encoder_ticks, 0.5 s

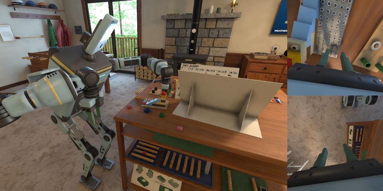R joints 136 65 -84 127 -74 101 -127, 400 -285 150, 0 1 -100, -18 98 1, 50. L joints 130 46 -101 90 95 -84 53, 572 286 38, -1 0 -100, -18 98 0, 36. Torso joints 318. Base. Camera 840 -710 540, -37 82 -43, 91 41 0
3594,2790,1096,3491,1201,3194,604,50,3525,2576,900,3069,3131,1089,2650,36,318,0,0,2048

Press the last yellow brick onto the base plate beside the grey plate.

3594,2789,1096,3492,1201,3193,605,50,3562,2620,926,3176,3147,1043,2682,50,318,0,0,2048
